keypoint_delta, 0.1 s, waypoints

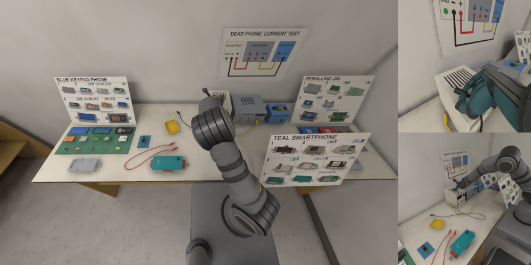R 88 562 623, -37 74 56, 86 4 51, 1, tips 15 29 89, 16 47 91, 5 38 53. Base. Camera 735, 0 82 57, 100 0 0

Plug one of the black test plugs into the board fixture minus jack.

R651510445521499515515501505t502507497i502491494m500500500 B500499500
